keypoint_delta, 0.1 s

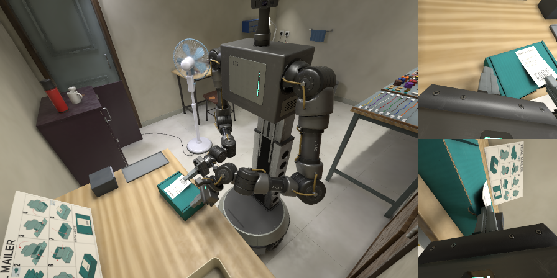R -168 701 623, -79 22 -57, -17 -98 -15, 0. L -118 683 465, -69 71 -14, -20 0 98, 0. Base. Camera 1584, -5 60 80, 100 8 0

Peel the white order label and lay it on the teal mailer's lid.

R500499500500502499500502499 L500500500499500504501500495 B500500500
